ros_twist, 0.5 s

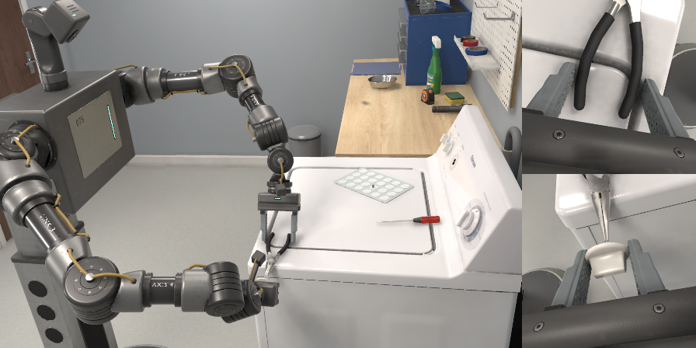R 587 -169 1, 2 86 -51, 100 -2 0, 39. L 592 23 17, 0 -44 -90, -100 0 1, 69. Camera 855 -1113 775, -23 87 -43, 97 21 -9

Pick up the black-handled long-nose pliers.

right_twist: {linear: {x: 0.000, y: 0.015, z: -0.001}, angular: {x: 0.00, y: 0.00, z: 0.00}}
right_gripper: {position: 0.029}
left_twist: {linear: {x: 0.000, y: 0.000, z: 0.000}, angular: {x: 0.00, y: 0.00, z: 0.00}}
left_gripper: {position: 0.069}
